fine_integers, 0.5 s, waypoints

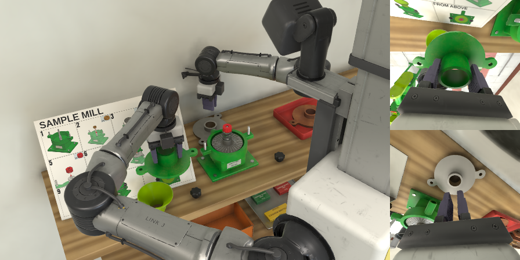R 687 -266 114, 0 0 -100, 40 -92 0, 13. L 532 59 203, 0 0 -100, -48 -88 0, 57. Base. Camera -194 603 1026, 57 -52 -64, -70 -72 -5
68662,-26554,11366,-30707,-6442,-5,1295,53239,5912,20341,-30425,7823,-3,5692,0,0,0

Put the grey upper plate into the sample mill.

68556,-26404,2412,-29703,-10337,52,6445,53257,5934,20460,-30423,7820,-3,4696,6,-8,3
